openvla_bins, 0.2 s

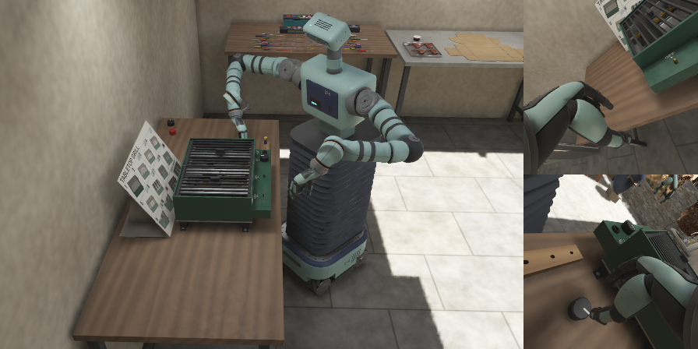R -90 -155 2043, 0 80 59, 33 56 -76, 49, tips 13 9 104, 17 70 106, 4 70 105. L 136 71 1532, -1 81 59, 94 -19 28, 31, tips 13 -9 105, 12 -69 106, 5 -36 62. Base. Camera 1176, 1 -81 -59

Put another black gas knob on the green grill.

125 142 145 129 129 129 155 128 128 128 128 128 128 128 128 128 128 128 128 128 128 128 97 128 128 128 128 128 128 128 128 128 128 128 128
